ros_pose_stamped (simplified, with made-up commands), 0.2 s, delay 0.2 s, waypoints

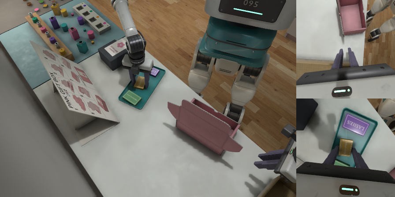R 342 -366 19, 0 0 -100, -10 100 0, 56. L 583 185 157, -13 -32 -94, -96 27 4, 21. Base. Camera 932 -30 910, -49 -25 -84, -39 92 -5
right_pose: {position: {x: 0.3420, y: -0.3657, z: 0.0187}, orientation: {x: 0.049, y: -0.999, z: -0.002, w: 0.000}}
right_gripper: {position: 0.0561}
left_pose: {position: {x: 0.5834, y: 0.1850, z: 0.1568}, orientation: {x: 0.597, y: -0.783, z: 0.090, w: 0.152}}
left_gripper: {position: 0.0207}
base: {forward: 0.0000, left: 0.0000, turn_left: 0.000}

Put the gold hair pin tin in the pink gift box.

right_gripper: {position: 0.0516}
left_pose: {position: {x: 0.5842, y: 0.1847, z: 0.1575}, orientation: {x: 0.593, y: -0.786, z: 0.093, w: 0.149}}
base: {forward: -0.0006, left: 0.0000, turn_left: 0.000}
